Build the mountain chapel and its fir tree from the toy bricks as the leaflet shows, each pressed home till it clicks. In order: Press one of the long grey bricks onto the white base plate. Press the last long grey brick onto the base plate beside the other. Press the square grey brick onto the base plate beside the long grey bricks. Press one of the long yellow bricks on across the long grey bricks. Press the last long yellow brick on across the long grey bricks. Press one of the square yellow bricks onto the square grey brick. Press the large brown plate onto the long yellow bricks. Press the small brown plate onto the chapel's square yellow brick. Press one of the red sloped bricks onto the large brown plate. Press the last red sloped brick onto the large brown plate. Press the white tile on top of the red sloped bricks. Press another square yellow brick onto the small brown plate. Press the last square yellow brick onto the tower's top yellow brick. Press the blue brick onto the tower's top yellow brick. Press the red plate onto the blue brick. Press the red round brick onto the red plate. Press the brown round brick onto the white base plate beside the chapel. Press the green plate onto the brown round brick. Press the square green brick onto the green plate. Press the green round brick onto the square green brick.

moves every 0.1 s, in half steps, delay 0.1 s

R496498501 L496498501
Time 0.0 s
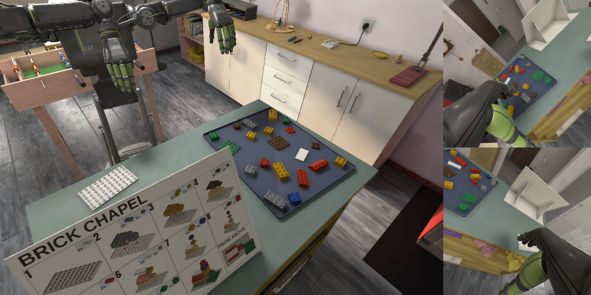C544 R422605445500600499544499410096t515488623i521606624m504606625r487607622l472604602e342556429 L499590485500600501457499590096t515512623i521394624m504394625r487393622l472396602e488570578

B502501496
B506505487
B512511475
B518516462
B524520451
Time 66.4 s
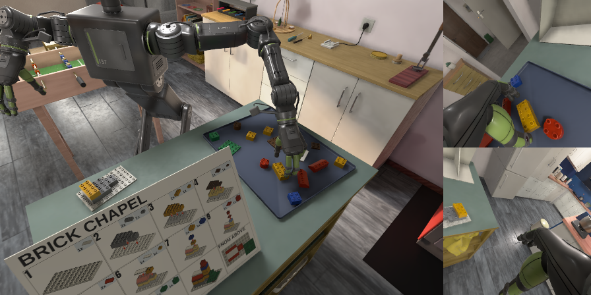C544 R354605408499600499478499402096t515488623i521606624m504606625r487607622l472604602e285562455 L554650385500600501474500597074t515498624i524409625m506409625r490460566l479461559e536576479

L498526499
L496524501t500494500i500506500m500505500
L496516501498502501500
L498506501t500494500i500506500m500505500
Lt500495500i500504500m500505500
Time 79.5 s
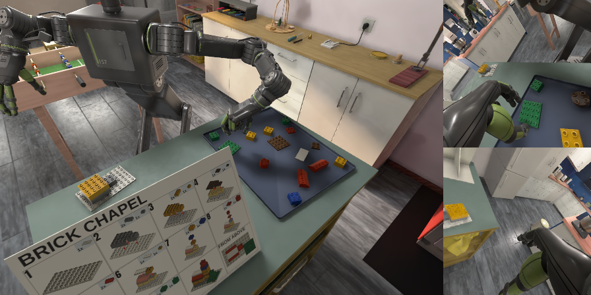C544 R354605408500600499478499402096t515488623i521606624m504606625r487607622l472604602e285562455 L518640418497600499600503498041t515481624i523425625m506425625r490460566l478461559e534596487

L542510540501536496500e504474501
L540512539501534496500e506466498
L537516537501532496500e505466496
L534522534499532498500e505460496
L528532525499524498500e506464490
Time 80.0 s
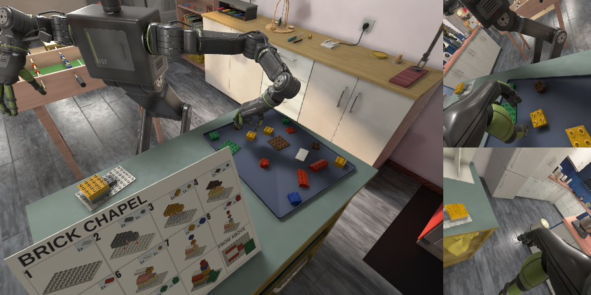C544 R354605408500600499478499402096t515488623i521606624m504606625r487607622l472604602e285561455 L529644428499600500594501466041t515481624i523425625m506425625r490460566l478461559e534590487

L517536518499516498500e504476491
L507522510499508498500e502486493
hold
hold
hold
hold
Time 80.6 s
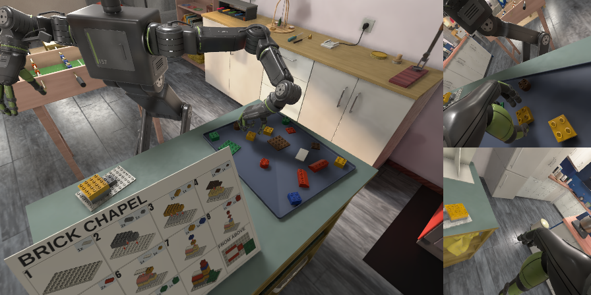C544 R354605408500600499478499402096t515488623i521606624m504606625r487607622l472604602e285562455 L533650432500600500590500457041t515481624i523425625m506425625r490460566l478461559e535584486

hold
L498498499
L496498499
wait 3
L496508499
L496520499
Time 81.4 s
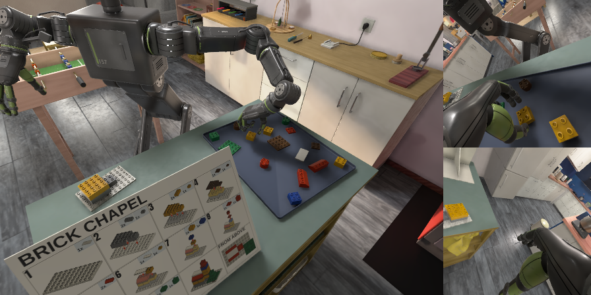C544 R354605408500600499478499402096t515488623i521606624m504606625r487607622l472604602e285562455 L532650431500600500590500457041t515481624i523425625m506425625r490460566l478461559e535584486

L496524501
L496522501t500495500i500504500m500504500
L498512501
L498504501t500495500m500504500
L498500501t500496500i500504500m500504500
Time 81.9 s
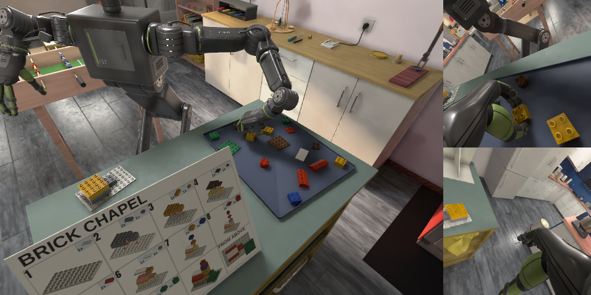C544 R354605408500600499478499402096t515488623i521606624m504606625r487607622l472604602e285562455 L532656431500600500590500457036t515478624i523428625m506428625r490460566l478461559e535584484

Lt500496500i500504500m500504500
Lm500504500
Lt500494499m500502500
Lt501480494i499508498m500508497r500499498l501500498
Lt503469488i499513496m500513494r500500497
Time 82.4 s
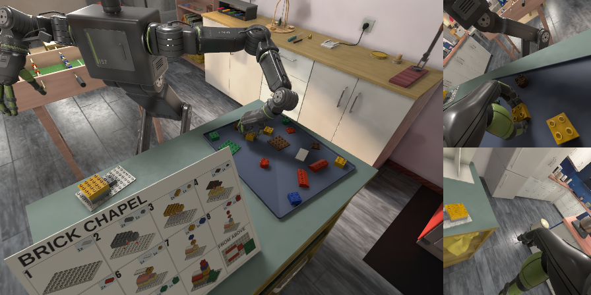C544 R354605408500600499478499402096t515488623i521606624m504606625r487607622l472604602e285562455 L532656431500600500590500457029t515475625i523431625m506432625r490460566l478461559e535584484

L498494501t502474491i499512497m500512495l501499497
L498472501t502476492m499513495r500500497
L494448500500502500500t502478493r500500497l501500497
L467440486t501479494m499512496l500500498
L438444472500504500500t501481495i499510498m500511497r500500497l500500498
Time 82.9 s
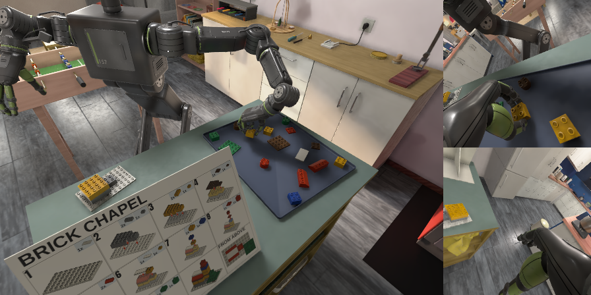C544 R354605408500600499478499402096t515488623i521606624m504606625r487607622l472604602e285562455 L532651431500600500590500456026t516472624i524431625m506432625r490460561l479460556e535583486

L418460460t501483495i499509498m500509497l500500498e504504476
L408476453502504499500t501484495i499508498m500508497r500499497l500499498e506506461
L403488450500506500500t501486496i499506498m500507497l500499498
L402492453501506502500t501488497m500506498
L402494455501506502500t501486497m500507498r499499499l500499499
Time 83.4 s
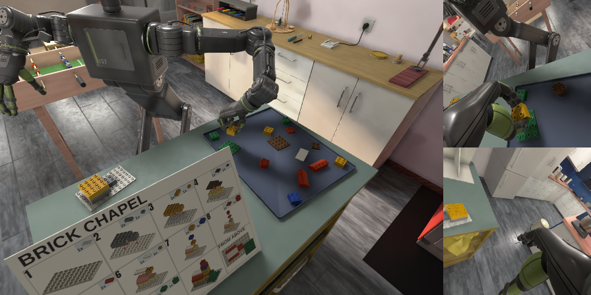C544 R354605408500600499478499402096t515488623i521606624m504606625r487607622l472604602e285561455 L510642420501600500588499452027t515474624i523432625m506432625r491459558l479460553e536583478

L402494455500506500500t501483495i499508498m500508497l500499499
L402494453498504501500t501481495m500509497r499499499
L402494453499504502500r500499499
L404494454499506502500r500498499
L404494454498506501500
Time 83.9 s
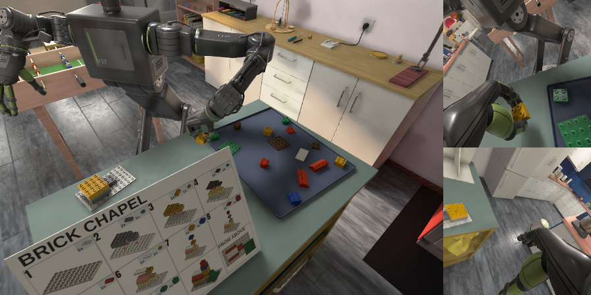C544 R354605408500600499478499402096t515488623i521606624m504606625r487607622l472604602e285561455 L483641407500600501585500448026t515473624i523432625m507432625r490458556l478458551e535582456

L402494455498506501500
L402494455t501483495
L402496455501504502500
Re500502500 L402496455501506502500e443490408
L404494454498506501500
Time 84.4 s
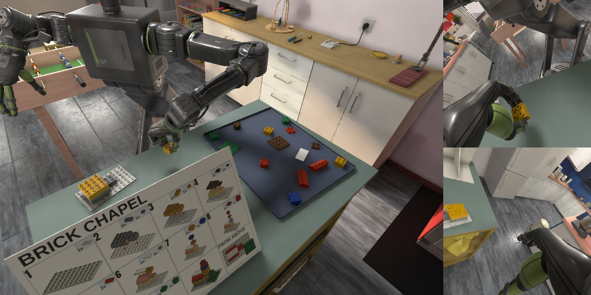C544 R354605408500600500478499402096t515488623i521606624m504606625r487607622l472604602e285561455 L457640394500600501583500444027t515473624i523432625m507432625r490457556l478458551e525581430

L404494454498506501500
L403496457498506501500
L405498456498504501500
L409502457498504501500e416498436
L418508460498504501500e418502446
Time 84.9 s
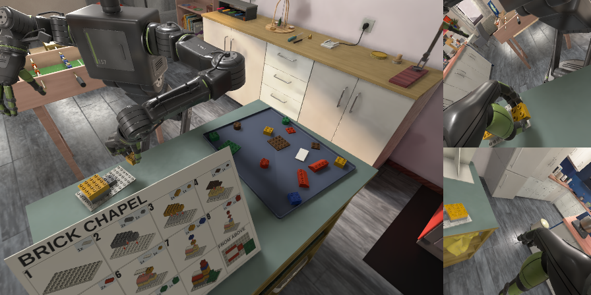C544 R354605408500600499478499402096t515488623i521606624m504606625r487607622l472604602e285561455 L430640381500600500579500439027t515473624i523432625m507432625r490457556l478458551e505580408

L435518468498504501500e433510461
L453530480e449518475
L476532490e469516484
L494530500
L503516503
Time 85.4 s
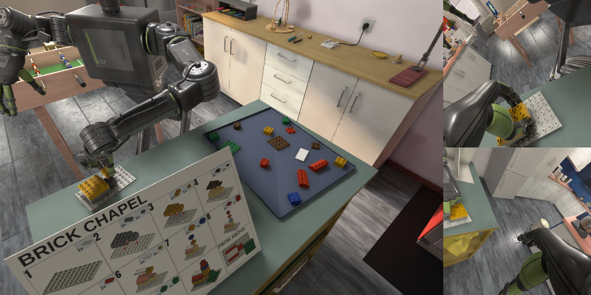C544 R354605408500600499478499402096t515488623i521606624m504606625r487607622l472604602e285562455 L414646374501600500578500437027t515473624i523432625m507432625r490457556l478458551e489582398

L503502503
L501498502500502500500
hold
hold
hold
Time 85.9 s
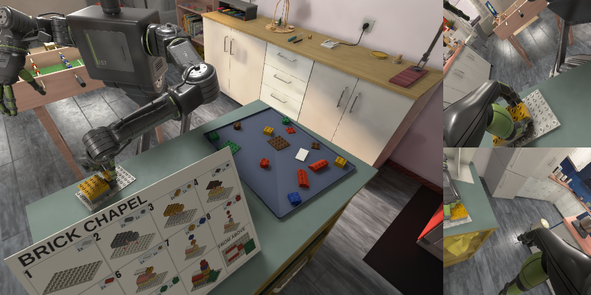C544 R354605408500600499478499402096t515488623i521606624m504606625r487607622l472604602e285562455 L414648374500600500577500436027t515473624i523432625m507432625r490457556l478458551e489584398

Lt502484496m499509497
L503498503
hold
hold
hold
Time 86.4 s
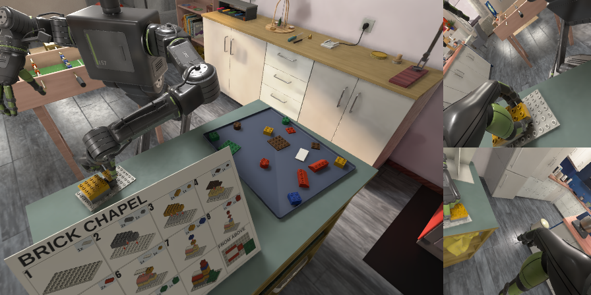C544 R354605408500600499478499402096t515488623i521606624m504606625r487607622l472604602e285562455 L414648374500600500577500436027t516474624i523432625m506432625r490457556l478458551e489584399

L494502500500502500500
L486506496500506500500
L489506497
L496504499
L501504502
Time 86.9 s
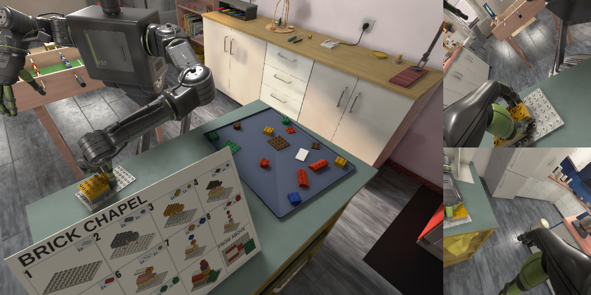C544 R354605408500600500478499402096t515488623i521606624m504606625r487607622l472604602e285562455 L412650373500600500575500434027t516474624i523432625m506432625r490457556l478458551e486585397

L503506503
L502510501
L501514502t501480494i499509498m500510496
L501520502t502468488i499515496m500515494r500500501
L502526501500500500500t503463484i498518495m499518493
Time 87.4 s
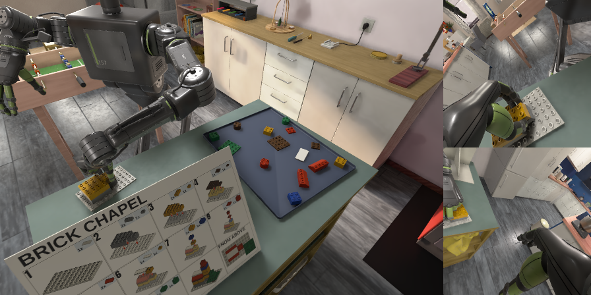C544 R354605408500600499478499402096t515488623i521606624m504606625r487607622l472604602e285562455 L412651373500600500575500434026t516474624i523432625m506433624r490457556l478458551e486586397

L502522501t503462484
Lt503462483i498518494r500500499
hold
hold
L501510502t501480494i499509498m500509497
L501500504t500500501i499500500m500501500r500500501
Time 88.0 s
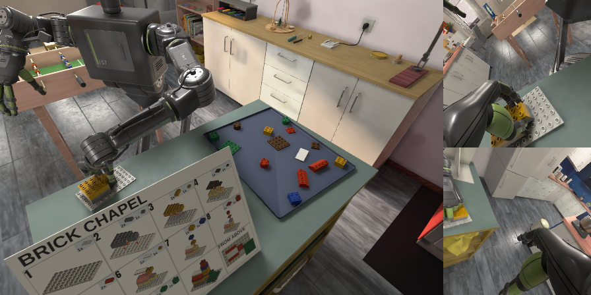C544 R354605408500600499478499402096t515488623i521606624m504606625r487607622l472604602e285562455 L412652373499600500575500434025t516473624i524432625m505433624r490457556l478458551e486586397

L501498504t500502500i499498500m500498500
L501492502t500503500i500496500m500496500
L502468501t500503499i500496500m500496500e499480498
L501446504
L501458504t500503500i501500500m500499500r500501502l500501502
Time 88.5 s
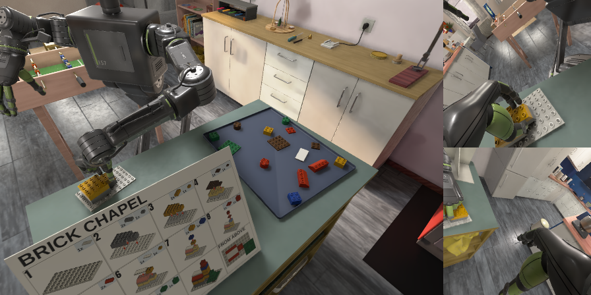C544 R354605408500600500478499402096t515488623i521606624m504606625r487607622l472604602e285562455 L412647373500600500575500434034t516477624i523428625m505428625r490457557l478458551e486584397

Lr500502504l501503503
Li500500501m501500500r500500504l501502505
Li500499500r500500504l500501503
Lr500500504l500500502
Lm500499501r500501502l500500502
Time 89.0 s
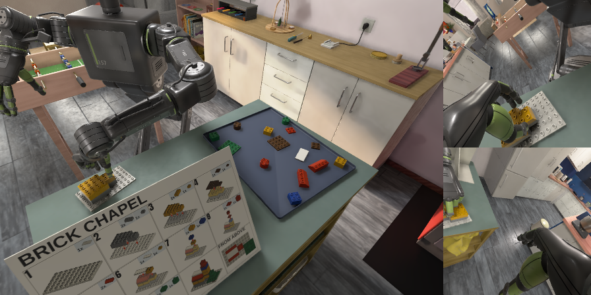C544 R354605408500600500478499402096t515488623i521606624m504606625r487607622l472604602e285562455 L412644373500600500575500434037t515479624i524428625m506428625r490458562l478461556e487582398

Li500498501m500500501
Lt499508501i498490502m499508496
Lt500519502i496480502m499525477r500500501
Lt500527500i494475499m499526461r500500502l501500501
Lt500525497i496478497m499519459l500500502
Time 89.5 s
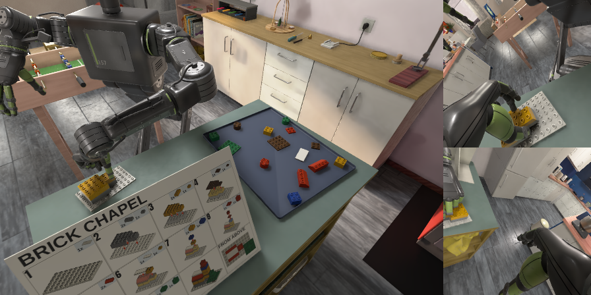C544 R354605408500600499478499402096t515488623i521606624m504606625r487607622l472604602e285562455 L412644373500600500575500434048t515492626i522413628m507445612r490459564l478461557e487582398

Lt500516497i497485497m500507475
Li496493498m501502489r500501501l500500501
Lm501501494
Lm501500495
L512496507500498500500t500489501i499511501
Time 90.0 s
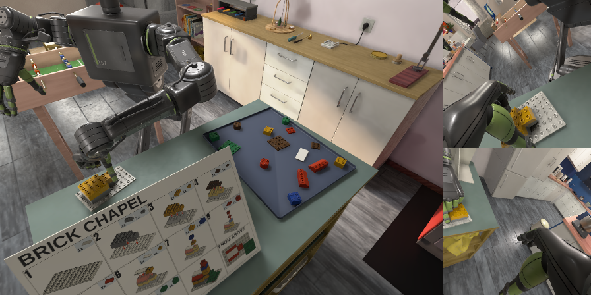C544 R354605408500600499478499402096t515488623i521606624m504606625r487607622l472604602e285562455 L412644373500600500575500434071t515512623i516395624m506457576r490460566l478461559e487582398

L533496516500492500500t500484501
L560496523500484500500t500485499i500514500
L588498532500478500500t500489494i500513490e589494552
L604498537500476500500t500494493i500508493e600494568
L606498539500474500500i500504492e596496577
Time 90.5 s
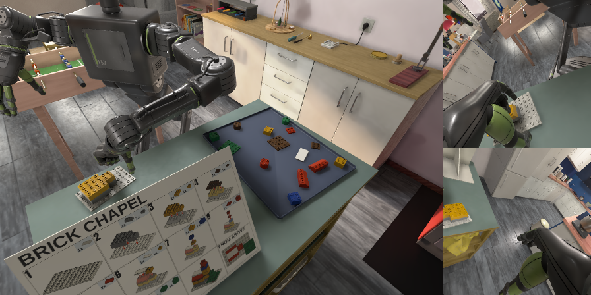C544 R354605408500600499478499402096t515488623i521606624m504606625r487607622l472604602e285562455 L428644378500600500583500445043t515493621i515415621m507457574r490460566l479461559e501581405

L604500539500474500500t500497494i500501496e588500585
L602500538500474500500t500495499i500504499e579502590
L602500538500474500500t500498496i500501498e568504595
L604498537501474498500e559504600
L604498537501474498500e549504601
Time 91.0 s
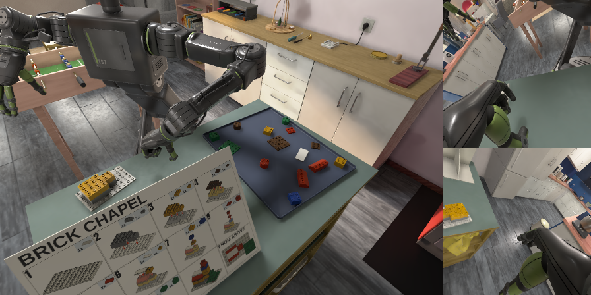C544 R354605408500600500478500402096t515488623i521606624m504606625r487607622l472604602e285562455 L457644388500600499595500468036t515488615i515418615m507457574r490460566l479461559e525581430

L602500538500474500500
L602500538500474500500
L604500539501476498500
L604500537501476498500e512506594
L602500538500474500500e508508589
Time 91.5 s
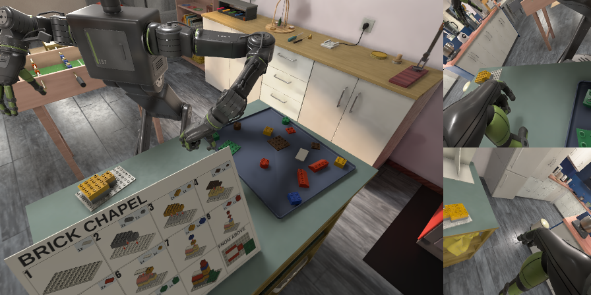C544 R354605408500600499478499402096t515488623i521606624m504606625r487607622l472604602e285562455 L486644398500600500600500492037t515489613i515417614m507457574r490460566l479461559e535582458

L602498538500474500500e502506582
L602498538501474498500e498504575
L602500538501474498500
L604500537501474498500
L604500537499474498500
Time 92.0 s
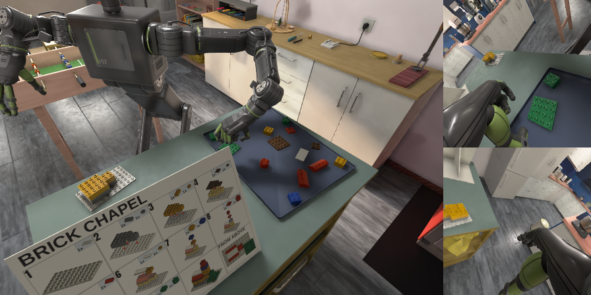C544 R354605408500600499478499402096t515488623i521606624m504606625r487607622l472604602e285562455 L515645408500600500599500517037t515489613i515417614m507457574r490460566l479461559e536584480

L602500538499474498500
L601500536500474500500
L601502536502474499500
L597508535501476498500
L590512533501478498500e498512501
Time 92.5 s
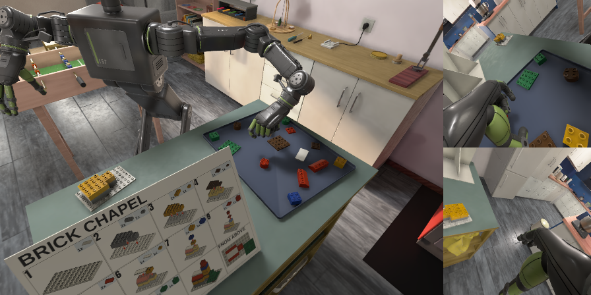C544 R354605408500600499478499402096t515488623i521606624m504606625r487607622l472604602e285562455 L544646418500600501591500541037t515489613i515417614m507457574r490460566l479461559e535584489

L574520527499482498500
L550528517499488498500
L525524509501492498500
L507510502
hold
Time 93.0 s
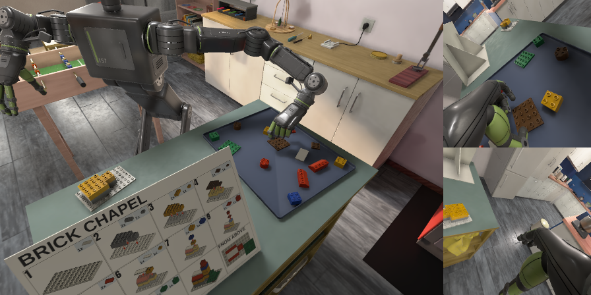C544 R354605408500600499478499402096t515488623i521606624m504606625r487607622l472604602e285561455 L559652423501600501585499553037t515489613i515417614m507457574r490460566l479461559e535586488

hold
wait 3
L498498499
hold
hold
hold
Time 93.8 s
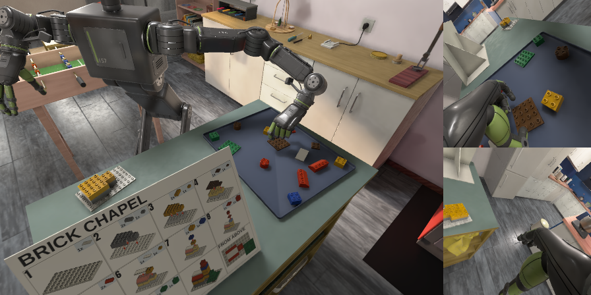C544 R354605408500600499478499402096t515488623i521606624m504606625r487607622l472604602e285561455 L559652423501600501585498553037t515489613i515417614m507457574r490460566l479461559e535586487

L497506497500502500500
L496518495
L497526497
L498528501
L498522501
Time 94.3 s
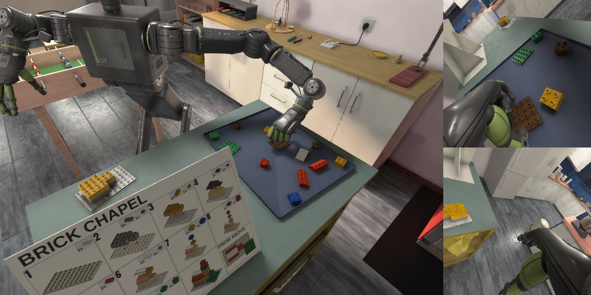C544 R354605408500600499478499402096t515488623i521606624m504606625r487607622l472604602e285561455 L558657422501600501586498552037t515489613i515417614m507457574r490460566l479461559e535588486

L498514501
L498506501
hold
hold
Lt500496496i500505494
Lt500496500i500504500
